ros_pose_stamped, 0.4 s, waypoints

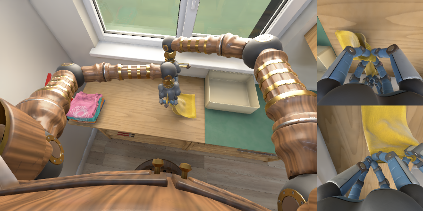R 700 22 991, -12 -10 -99, -71 71 1, 0, tips 0 -5 181, 20 1 178, 1 11 178, -11 4 181. L 564 10 988, 5 -10 -99, -70 70 -11, 14, tips 0 18 175, 14 1 173, -1 -15 174, -14 2 173. Base. Camera 103 11 1773, 46 7 -88, 15 -99 0
right_pose: {position: {x: 0.6997, y: 0.0222, z: 0.9906}, orientation: {x: 0.381, y: -0.921, z: 0.024, w: 0.074}}
right_gripper: {position: 0.0000}
right_thumb: {thumb_x: 0.0000, thumb_y: -0.0047, thumb_z: 0.1814}
right_index: {index_x: 0.0195, index_y: 0.0007, index_z: 0.1779}
right_middle: {middle_x: 0.0012, middle_y: 0.0111, middle_z: 0.1776}
right_ring: {ring_x: -0.0107, ring_y: 0.0039, ring_z: 0.1813}
left_pose: {position: {x: 0.5643, y: 0.0100, z: 0.9882}, orientation: {x: -0.382, y: 0.922, z: -0.057, w: 0.004}}
left_gripper: {position: 0.0141}
left_thumb: {thumb_x: 0.0000, thumb_y: 0.0183, thumb_z: 0.1749}
left_index: {index_x: 0.0136, index_y: 0.0012, index_z: 0.1729}
left_middle: {middle_x: -0.0010, middle_y: -0.0154, middle_z: 0.1736}
left_ring: {ring_x: -0.0135, ring_y: 0.0016, ring_z: 0.1731}
base: {forward: 0.0000, left: 0.0000, turn_left: 0.000}

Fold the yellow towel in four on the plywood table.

right_pose: {position: {x: 0.6992, y: -0.0195, z: 1.0356}, orientation: {x: 0.380, y: -0.921, z: 0.024, w: 0.077}}
right_thumb: {thumb_x: 0.0000, thumb_y: 0.0251, thumb_z: 0.1624}
right_index: {index_x: -0.0126, index_y: 0.0005, index_z: 0.1569}
right_middle: {middle_x: 0.0002, middle_y: -0.0202, middle_z: 0.1546}
right_ring: {ring_x: 0.0275, ring_y: -0.0003, ring_z: 0.1513}
left_pose: {position: {x: 0.5649, y: -0.0313, z: 1.0326}, orientation: {x: -0.380, y: 0.923, z: -0.058, w: 0.006}}
left_gripper: {position: 0.0000}
left_thumb: {thumb_x: 0.0000, thumb_y: 0.0013, thumb_z: 0.1638}
left_index: {index_x: -0.0093, index_y: -0.0001, index_z: 0.1572}
left_middle: {middle_x: 0.0000, middle_y: 0.0091, middle_z: 0.1571}
left_ring: {ring_x: 0.0104, ring_y: -0.0005, ring_z: 0.1569}
base: {forward: 0.0000, left: -0.0006, turn_left: 0.000}
